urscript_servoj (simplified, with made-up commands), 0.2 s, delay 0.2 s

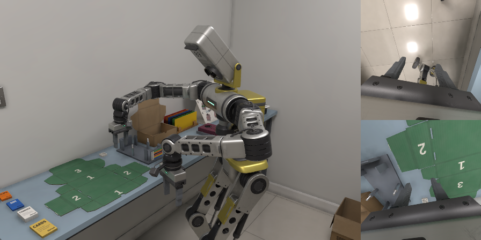R joints 86 38 -89 87 -98 89 -73, 510 -201 132, 5 -7 -100, 85 53 0, 51. L joints 95 69 -106 117 -94 79 62, 379 300 112, 0 0 -100, 26 -97 0, 76. Torso joints 395. Base. Camera 627 1211 727, -28 -91 -32, -96 29 0
right: servoj([1.4970, 0.6650, -1.5557, 1.5154, -1.7072, 1.5597, -1.2727])
right: rq_move(137)
left: servoj([1.6628, 1.2126, -1.8490, 2.0408, -1.6331, 1.3856, 1.0901])
left: rq_move(79)
set_torso([0.395])
set_base([0.000, 0.000, 0.0000])

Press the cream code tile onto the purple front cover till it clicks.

right: servoj([1.4857, 0.7367, -1.5697, 1.3211, -1.7565, 1.5065, -1.5139])
set_base([0.000, 0.000, 0.0003])
